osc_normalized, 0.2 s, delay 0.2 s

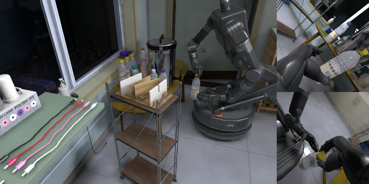R 266 65 557, -1 0 -100, -34 94 0, 22, tips 15 28 124, 23 65 126, 6 66 125, -10 43 56, -22 41 51. L 220 112 420, 75 -66 0, -66 -75 0, 96, tips 15 10 124, 21 -104 125, 4 -104 125, -12 -104 122, -28 -101 104. Base. Camera 531 1556 1278, 13 -85 -51, -99 -12 -6

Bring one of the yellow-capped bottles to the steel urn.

[0.000, 0.000, 0.000, 0.000, 0.000, 0.000, 0.85, 0.000, 0.000, 0.000, 0.000, 0.000, 0.000, 0.000, 0.000, 0.000, 0.000, 0.000, 0.000, 0.000, 0.000, 0.000, 0.000, 0.000, 0.000, 0.000, 0.000, 0.000, -1.00, 0.000, 0.000, 0.000, 0.000, 0.000, 0.000, 0.000, 0.000, 0.000, 0.000, 0.000, 0.000, 0.000, 0.000, 0.000, 0.000, 0.000, 0.000]
